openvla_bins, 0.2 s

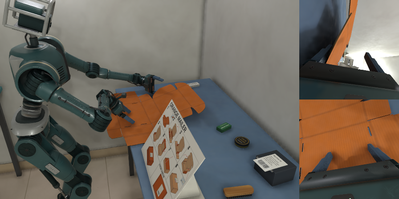R -112 98 1632, 68 56 48, 24 45 -86, 110. L 76 -77 1808, 79 32 -52, -2 -84 -54, 100. Base. Camera 1649, -2 -88 -47

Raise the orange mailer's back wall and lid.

128 128 128 128 128 128 255 125 122 124 143 137 122 219 128 128 128
